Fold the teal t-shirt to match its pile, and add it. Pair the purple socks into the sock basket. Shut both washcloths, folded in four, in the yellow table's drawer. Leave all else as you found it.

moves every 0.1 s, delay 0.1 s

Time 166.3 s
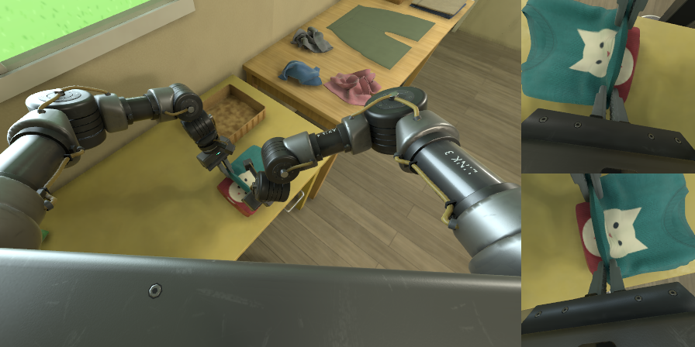C561 R493671318478593530569494572008e563581316 L472671339531592478430506428008e407581320 E503560

R494511494497500503500 L495511493497500503500
R497506496498500502500 L497506497498500502500
L499502498
hold
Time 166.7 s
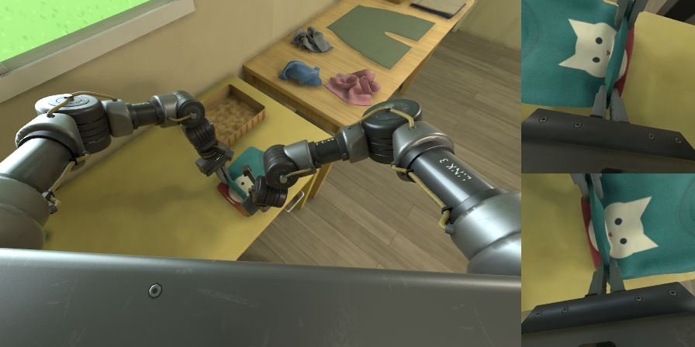C561 R490676316474593526570499572008e564585314 L470676336527593474430500428008e409583320 E503560

hold
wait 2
R499500500
R498500500 L499500500
L498500500
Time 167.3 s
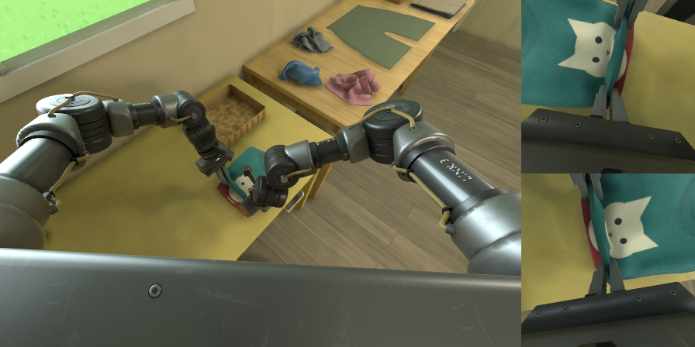C561 R490676316473593526570500572008e564585314 L470676336527593474430500428008e409583320 E503560

hold
hold
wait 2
R499500498500500500510 L499500498500500500510
R497499497500500500515 L497500497500500500515
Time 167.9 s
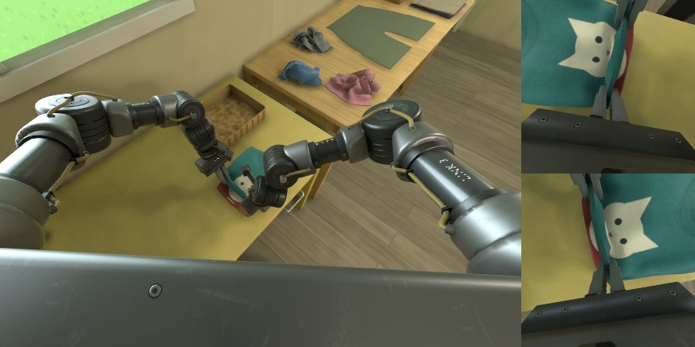C561 R490676316473593526570500572008e564585314 L469676336527593474430500428008e409583320 E503560

R496499495e495499500 L496499496
R496499495500500500524e495499500 L496499496500500500519
R497499496e496499500 L497499496
R497500496500500500511e496500500 L497500496500500500511
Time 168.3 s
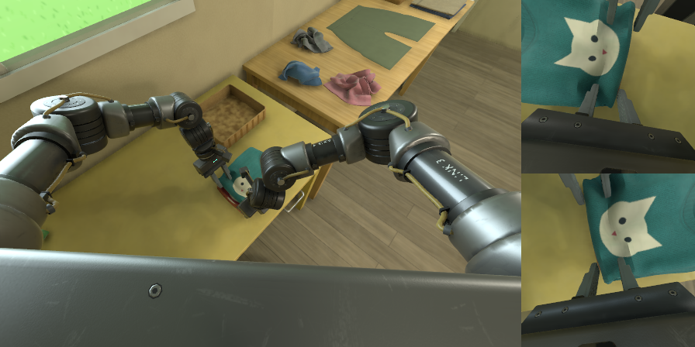C561 R489676314474593526570499572034e562585314 L468676335527593474430500428034e407584319 E503560

R496500496 L497499496
R496500496 L497499496
R498499498
L499500499
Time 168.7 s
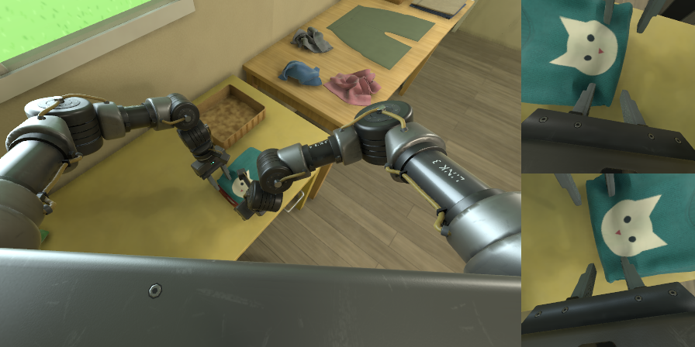C561 R487676313474593526570499572045e560586314 L467676333527593474430500428045e405584318 E503560

hold
hold
R500500500
hold
R498500498 L499500498
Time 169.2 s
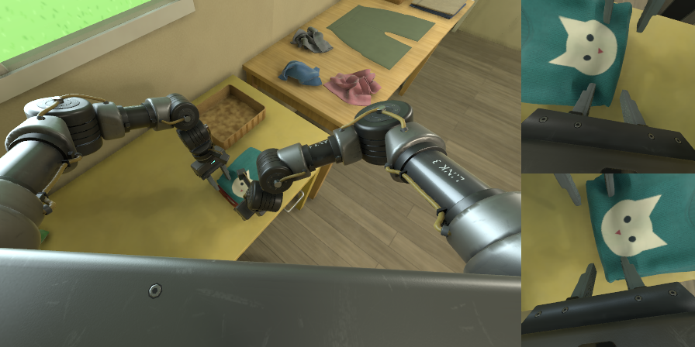C561 R487676313473593526570500572045e560586314 L466676333527593474430500428045e404584318 E503560

R496500496 L498500496
R493500493 L496500493
R490500490 L492500491
R488500488 L489500489
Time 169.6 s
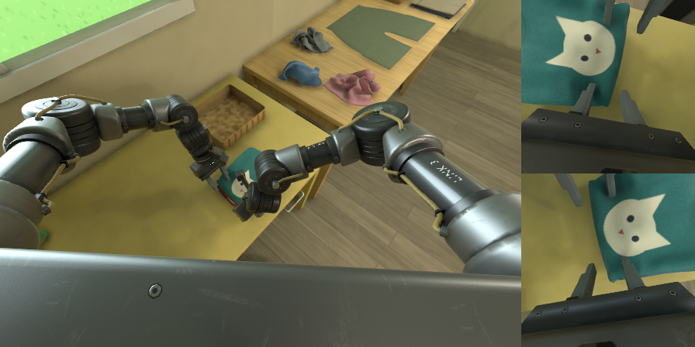C561 R485676311473593526570500572045e559586313 L465676332527593474430500428045e403584318 E503560

R489499488 L488500488
R490497486500500501503 L486497487500498500503e481496493
R492492483501500502500 L482493487500494500500
R497486478502500502504e492498500 L477487488500491500505
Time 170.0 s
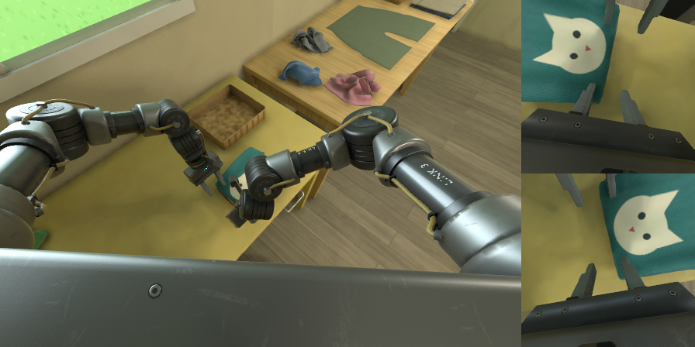C561 R481675306473593526570500572045e554588312 L461676327527593474431500428045e397584315 E503560

R503481475502500502500e493495502 L474482488500489500500
R507481477502500502500 L474481489500488500500
R509487484502500502500 L478485492500486500500
R510493491502501502503 L484491494499486500500
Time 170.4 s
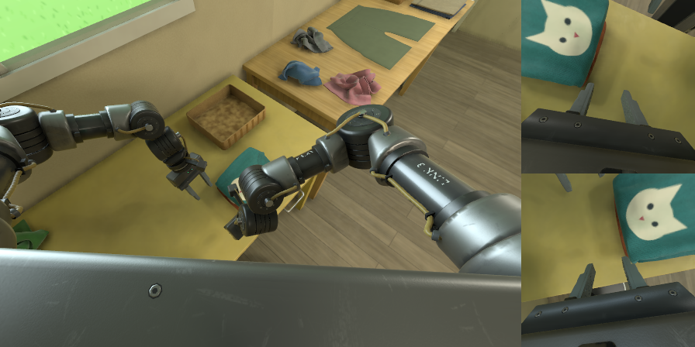C561 R482669297470591529570500572049e552587313 L451669323531593479442501418050e382580308 E503560

R512498496 L487494496499485500500
R513499499501502501500 L488496496500484500503
R514498501 L487496495500484500500
R516498502502501501500 L485496495500484500504
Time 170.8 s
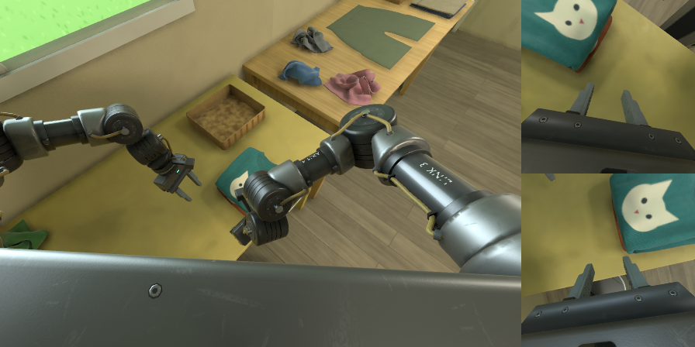C561 R486667295469590531571500571052e554587312 L444666320534593485461500408050e372578301 E503560

R519498504502501501500 L484496494500484500500
R522498505501502502503e526498502 L484496494500484500500
R525498506501502502500e530496502 L483496494500484500500
R526499508502501501504e534498500 L482496494500484500500
